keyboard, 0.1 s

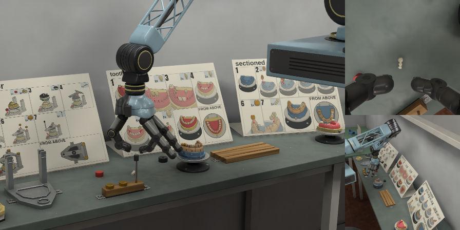R -107 526 1627, -1 100 1, 96 1 -27, 23, tips 0 -24 158, 30 125 157, 0 22 160, -30 124 158. Camera 600, 0 25 97, 100 -1 0

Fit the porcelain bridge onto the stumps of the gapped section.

> a1 f11 x1
